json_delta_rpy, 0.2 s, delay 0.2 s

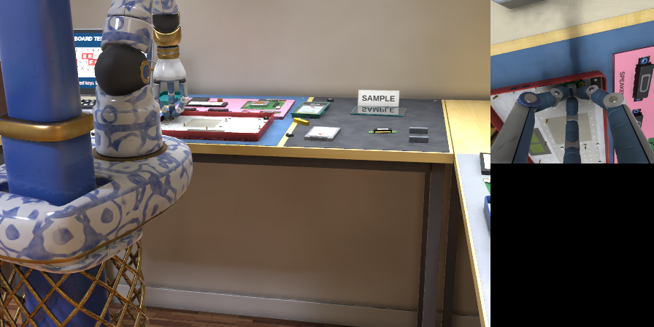R 442 167 832, 0 1 -100, 91 -42 0, 9, tips 0 -14 146, 12 8 146, -8 4 145. Base. Camera -1002 -907 1261, 82 48 -31, 50 -87 -3

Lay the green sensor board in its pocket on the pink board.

{"arm": {"position": {"x": 7.8, "y": -8.2, "z": 14.3}, "grip": 0.00}}
